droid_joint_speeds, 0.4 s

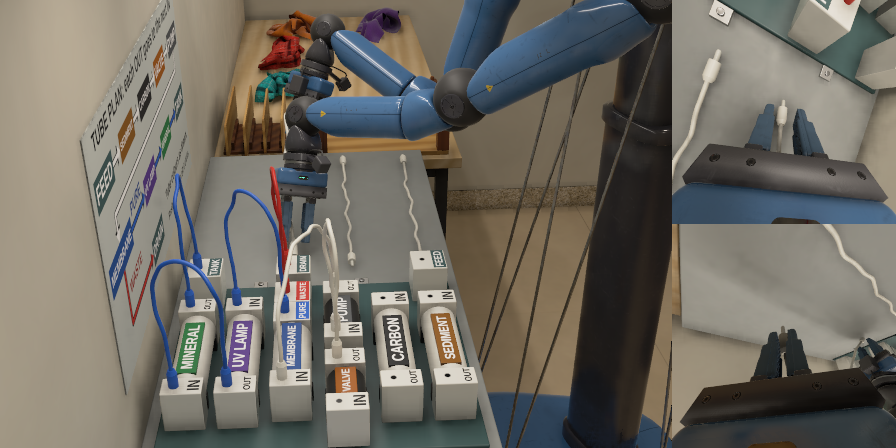R joints 51 8 111 31 -109 -64, 419 -467 115, 45 21 -87, -43 90 0, 13. L joints -50 48 33 -29 -90 -44, 532 -150 44, 28 41 -87, 96 -15 23, 29. Torso joints 726. Base. Camera 961 1218 848, -31 -82 -48, -93 36 -3

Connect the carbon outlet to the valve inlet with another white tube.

[0.00, 0.00, 0.00, 0.00, 0.00, 0.00, 1.00, 0.02, 0.05, -0.20, 0.00, 0.14, 0.06, 0.69, 0.000, 0.000, 0.000, 0.000]
